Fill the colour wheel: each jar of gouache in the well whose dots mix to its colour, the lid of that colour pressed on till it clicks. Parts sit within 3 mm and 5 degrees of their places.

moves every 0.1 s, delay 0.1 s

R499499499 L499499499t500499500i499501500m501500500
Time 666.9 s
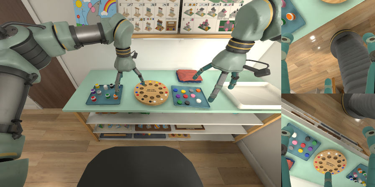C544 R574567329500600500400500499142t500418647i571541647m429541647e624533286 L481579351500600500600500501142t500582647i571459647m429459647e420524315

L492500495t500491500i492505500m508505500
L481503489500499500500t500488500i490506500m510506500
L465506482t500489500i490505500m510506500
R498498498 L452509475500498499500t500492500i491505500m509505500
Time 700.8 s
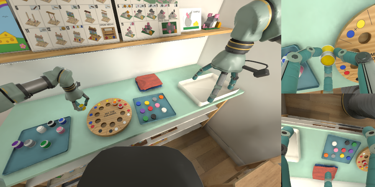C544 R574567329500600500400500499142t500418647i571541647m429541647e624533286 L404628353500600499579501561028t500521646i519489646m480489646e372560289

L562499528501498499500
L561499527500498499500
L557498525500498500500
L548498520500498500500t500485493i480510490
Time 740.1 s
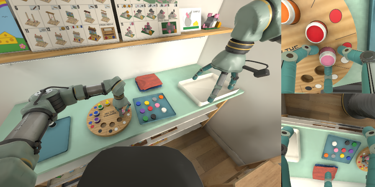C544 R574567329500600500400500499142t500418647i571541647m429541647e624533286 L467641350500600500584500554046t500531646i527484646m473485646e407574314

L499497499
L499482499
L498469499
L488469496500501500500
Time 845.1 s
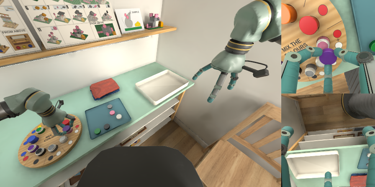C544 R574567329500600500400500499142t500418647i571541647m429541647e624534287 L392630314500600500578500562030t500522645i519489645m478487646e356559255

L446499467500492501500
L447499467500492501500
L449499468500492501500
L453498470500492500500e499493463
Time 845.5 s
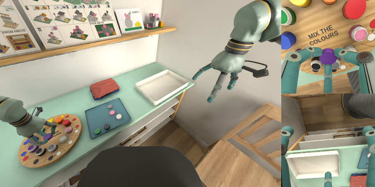C544 R574567329500600500400500499142t500418647i571541647m429541647e624534287 L373630303500600500572500569030t500522645i519489645m478487646e353555237

L463498475500494500500e500496472
L474498482500496500500e500499482
L486498490500498501500
L493499495
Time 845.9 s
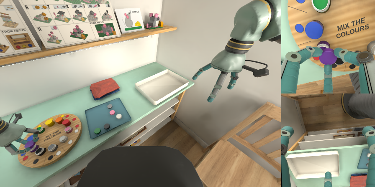C544 R574567329500600500400500499142t500418647i571541647m429541647e624533287 L359630294500600500566500575030t500522645i519489645m478487646e353553226

L497499498
hold
hold
hold
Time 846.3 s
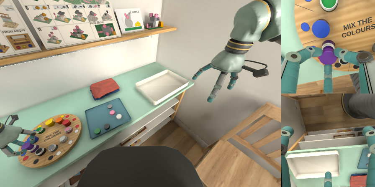C544 R574567329500600500400500499142t500418647i571541647m429541647e624533287 L357630293499600500566501575030t500522645i519489645m478487646e353553225

hold
hold
L502498499
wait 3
L501505500
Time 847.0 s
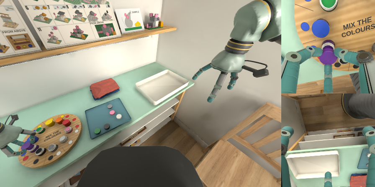C544 R574567329500600500400500499142t500418647i571541647m429541647e624533287 L357630293499600500566501575030t500522645i519489645m478487646e353553225

L500511501
L500515501500500499500
L500513500
L501510499
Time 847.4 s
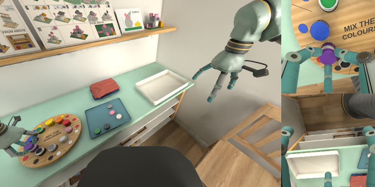C544 R574567329500600500400500499142t500418647i571541647m429541647e624533287 L357634294500600500566500575030t500522645i519489645m478487646e353553226

L501507499
hold
hold
hold
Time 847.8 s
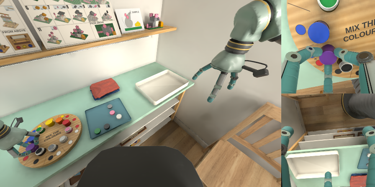C544 R574567329500600500400500499142t500418647i571541647m429541647e624533287 L357637294500600500566500576030t500522645i519489645m478487646e353554227

L500505499t500483492i478511488m525516486
L500511498t500470482i464519473m539523470
L500515498t500462472i456524457m546527454
L499516497m547528454
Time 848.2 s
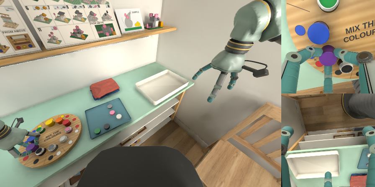C544 R574567330500600500400500499142t500418647i571541647m429541647e624533287 L357638294500600500566500575029t500521645i518490644m478487645e353554228

L499515497i457524457m547527455
Li458524459m547528456
hold
hold
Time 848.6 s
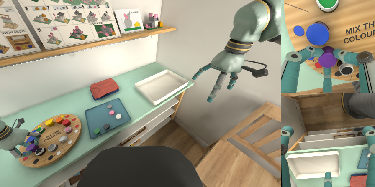C544 R574568330500600500400500499142t500418647i571541647m429541647e623534287 L356639294500600500565500576028t500519643i518491643m479485644e352554229

L499506497
L500499498t500472482i464519472m538525470
L500498498t500490495i485507493m515510493
Lt500501500i499499500m499501500
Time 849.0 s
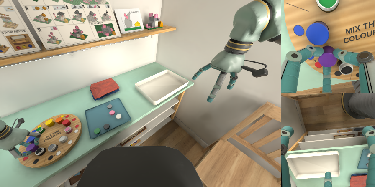C544 R574567330500600500400500499142t500418647i571541647m429541647e624534287 L357638294500600499565500576028t500520643i519492644m480484645e352554229

Lt500501500i500498500m498500500
Lt500502500i501498500m498499500
Lt500503500i502498500m498498500
Lt500512502i510493501m491496501
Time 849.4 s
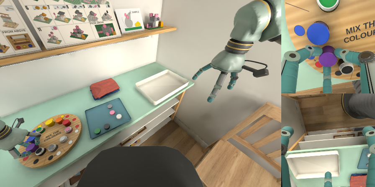C544 R574567329500600500400500499142t500418647i571541647m429541647e624533287 L357638294500600500566500575034t500523644i521490644m476483645e353554228

Lt500514502i512491502m491497501
Lt500510502i509493502m494499501
Li504497501
L501496499
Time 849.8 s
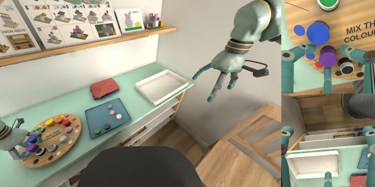C544 R574567329500600500400500499142t500418647i571541647m429541647e624533287 L357638294500600500566500575057t500536646i532482646m469481646e353554228

L501486499
L504475502m499500500
L520475512
L538483524
